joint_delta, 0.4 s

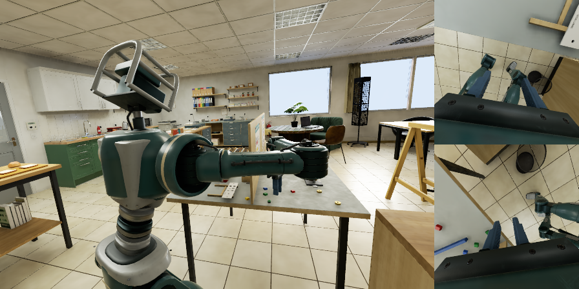R joints 91 60 -93 102 -90 88 -50, 457 -300 121, 0 0 -100, -100 -4 0, 26. L joints 77 33 -85 129 -100 95 -63, 307 84 92, 0 0 -100, 38 -93 0, 66. Torso joints 413. Base. Camera -298 -624 492, 74 64 -19, 64 -76 -7

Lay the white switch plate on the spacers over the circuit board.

R500501500502500500501500 L500500500501500500501500 B612465508
